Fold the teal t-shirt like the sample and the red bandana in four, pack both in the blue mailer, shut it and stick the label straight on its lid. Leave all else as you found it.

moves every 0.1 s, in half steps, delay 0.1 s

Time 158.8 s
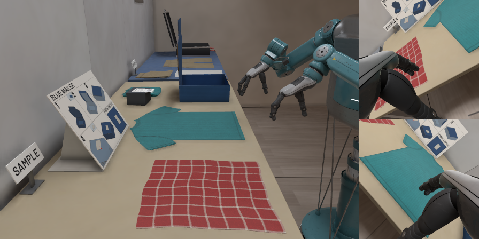C520 R584589589500600500401500484096t515488623i521606624m504606625e636572654 L596586502500600500599500516096t515512623i521394624m504394625e649554440

hold
B503499497
B512497489
B523494478
B535491468
B544487459
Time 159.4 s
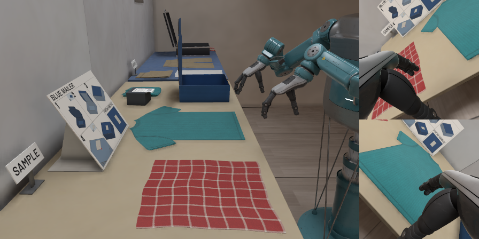C520 R580589595500600500401500488096t515488623i521606624m504606625e634572656 L587586507500600500599500512096t515512623i521394624m504394625e640554442

B552485451
B557483445
B561482442
B562481441
B560482442
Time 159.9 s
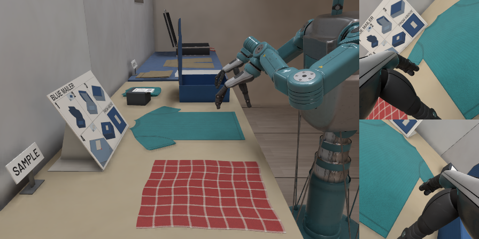C520 R559589624500600500400500508096t515488623i521606624m504606625e626572672 L549586537500600500600500492096t515512623i521394624m504394625e591554461

B557483445
B552484451
B545487458
B536490466
B525493475
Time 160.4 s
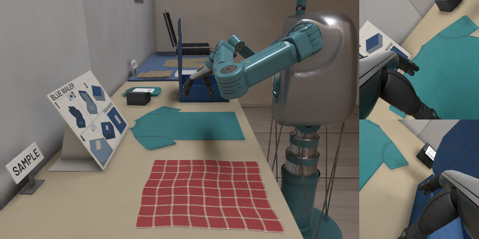C520 R545589656500600500404500526096t515488623i521606624m504606625e620572691 L519587572500600500596500473096t515512623i521394624m504394625e544554491

B513496486
hold
hold
hold
hold
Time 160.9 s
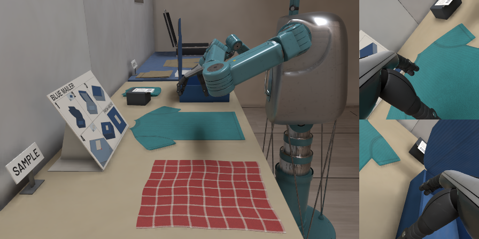C520 R545589661500600500405500530096t515488623i521606624m504606625e620572696 L516586578500600500595500470096t515512623i521394624m504394625e534554499

hold
hold
hold
R499500486500498500500t500501500i500499500m500499500 L494500492500502500500i500501500m500501500
R499500469500496500500t500502501i500498501m500497500 L486502482500506500500t500498501i500502501m500502500
R499500448500492500500t500505501i500497501m500498500 L479504470500510500500t500495501i500503501
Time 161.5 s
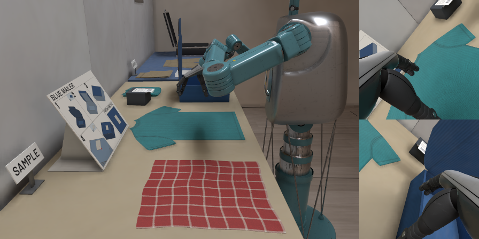C520 R544589660500600500404500529096t515488623i521605624m504606625e619573695 L515586578500600500595500470096t515512623i521395624m504394625e535553498

R498502431500488500500i500497501m500498500 L471506460500514500500t500498501i500503501m500502500
R499504415500486500500t500505501i500497501 L465506452500516500500t500497501i500504501
R500504405500486500500t500508501i500494501m500498500 L462508447500518500500t500492502i500507501m500504500
R501506401500486500500t500502500i500497500m500495500 L461512445500520500500t500496500i500503500m500505500
R501508401500484500500t500504501i500498500m500498500 L461514448500520500500t500496501i500502500m500502500
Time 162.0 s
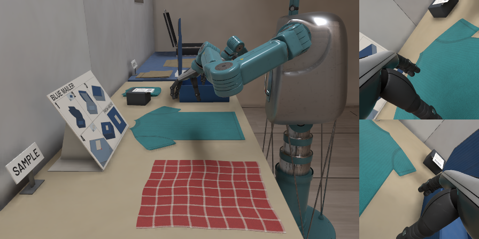C520 R544590642500600500402500520092t515495625i521600626m504603625e608578686 L507588567500600500591500458093t515507625i521401626m504397625e540550485

R502508402500484500500t500513501i500494501m500495500 L461514451500520500500t500487501i500507501m500505500
R504510404500484500500t500503500i500497500m500496500 L461516451500520500500t500498499i500503499m500505500
R504512404500484500500m500495500 L461516451501518501500t500501499i500502499m500505500
R503512405499486499500t500498499i500500499m500495500e465508441 L462518452503518500500t500504498i500500499m500505500
R504512406497486500500i500498499m500495500e466502445 L462518455500520500500t499500500i500501500m500501500
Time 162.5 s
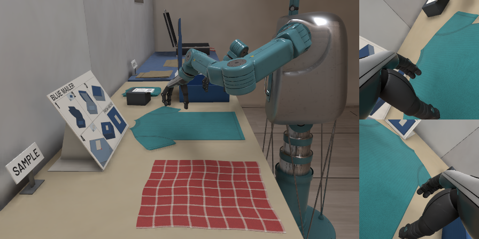C520 R545592616500600501400500505078t515503625i521594626m504597625e597583670 L497592554500600500581500442078t516499625i521407626m504404625e547546473

R504514406499484501500t500502499m500495500e460486458 L464520456500520500500t500491501i500506501m500503500
R507516406500484500500t500503500i500496500m500495500e450472466 L465520458500520500500t500499500i500502500
R507516409500484500500t500504500i500495500m500495500e458478457 L465522458500520500500t500498499i500504500m500505500
R507516409499484499500t500504500i500495500m500495500e473494443 L466522461500518500500m500505500
R507518409499486499500t500504500i500495500m500495500e483502436 L467522462500516500500t500498500i500504500m500505500
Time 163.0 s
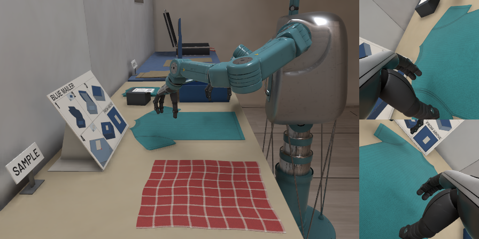C520 R546596591500600501400500492070t515505625i521590625m504589625e586579657 L487597543500600500569500428072t515497625i521410626m504408625e550544470

R510520409499488501500t500504500i500495500m500496500e486502436 L467524465500516500500t500495500i500504500m500505500
R514524410499488501500t500505500m500498500e476486446 L467526465499514501500t500492500m500502500
R516530411497488500500t500515499i500490499m500495499e464466454 L469530466499514501500t501483499i500509499m500505499
R517534413499488499500t500503500i500496500m500495500e462458452 L469532466500514500500t500498500i500503500m500504500
R521538414500490500500i500499500m500499500e482476443 L469536469500514500500t500498500m500502500
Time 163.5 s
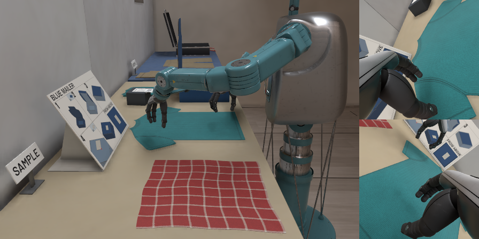C520 R549602567500600500402500480055t515513624i521582625m504584625e579576641 L478604533500600500559500419057t515488624i521417625m504415625e549546472

R524538417499490501500t500503500i500496500m500497500e501496436 L469536469499512501500t500495500i500504500m500504500
R523536424497490500500t500501500i500498500m500498500e507500442 L473534473499512501500t500499500i500502500m500502500
R520534434499490499500t500503500m500499500e499488450 L478528480500510500500t500498500i500502500m500501500
R516526450t500509499i500494500m500496500e497486462 L484522485500508500500t499502500m500502500
R511518467499496501500t500501500i500499500m500500501e494486473 L488516489
